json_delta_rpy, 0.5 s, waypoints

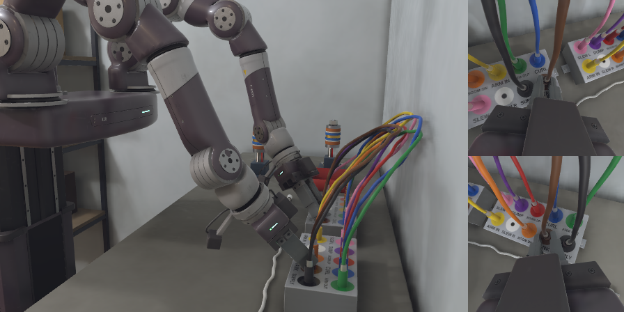R 547 -143 949, 59 33 -74, 49 -87 0, 19. L 548 113 950, 58 -31 -75, -48 -88 0, 12. Base. Camera 612 -810 1257, -27 94 -20, 96 27 0

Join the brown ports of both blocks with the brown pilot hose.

{"right": {"position": {"x": 13.0, "y": 6.7, "z": 25.9}, "rotation": {"roll": 0.0, "pitch": 0.2, "yaw": 0.0}}, "left": {"position": {"x": -3.0, "y": -0.9, "z": -11.4}, "rotation": {"roll": 0.6, "pitch": 1.6, "yaw": -0.1}, "grip": 0.00}, "base": {"forward": 0.0, "left": -0.2, "turn_left": 0.0}}
